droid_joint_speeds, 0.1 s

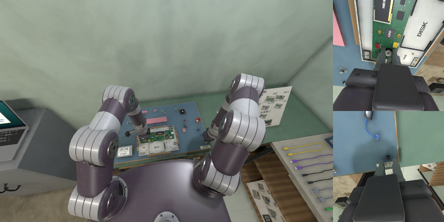R joints 32 35 40 110 -1 -4 -31, 288 -332 53, 0 0 -100, 0 -100 0, 24. L joints -19 44 35 94 0 8 -72, 384 77 36, 0 0 -100, -100 1 0, 18. Torso joints 827. Base. Camera 14 -13 853, 57 -9 -81, -16 -99 0

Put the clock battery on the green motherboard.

[0.00, 0.00, 0.00, 0.00, 0.00, 0.00, 0.00, 0.75, -0.01, 0.02, 0.00, -0.02, -0.02, 0.01, 0.03, 0.65, 0.000, 0.000, 0.000, 0.00]
